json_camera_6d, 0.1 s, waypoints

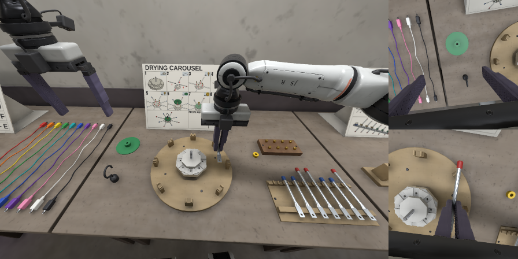R 85 62 463, 1 73 68, 100 3 -4, 7. L -321 -55 381, 0 73 68, 100 3 -3, 128. Base. Camera 1228, 0 -73 -68
{"right": {"position": [0.085, 0.062, 0.463], "rotation": [0.043, -0.679, 0.732, 0.999, 0.026, -0.035], "gripper": 0.007}, "left": {"position": [-0.321, -0.055, 0.381], "rotation": [0.036, -0.682, 0.730, 0.999, 0.026, -0.026], "gripper": 0.128}, "base": [0.000, 0.000, 0.000]}

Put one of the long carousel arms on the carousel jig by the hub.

{"right": {"position": [0.023, 0.031, 0.495], "rotation": [0.044, -0.684, 0.729, 0.999, 0.032, -0.030], "gripper": 0.000}, "left": {"position": [-0.321, -0.055, 0.381], "rotation": [0.036, -0.682, 0.731, 0.999, 0.025, -0.027], "gripper": 0.128}, "base": [0.000, 0.000, -0.001]}
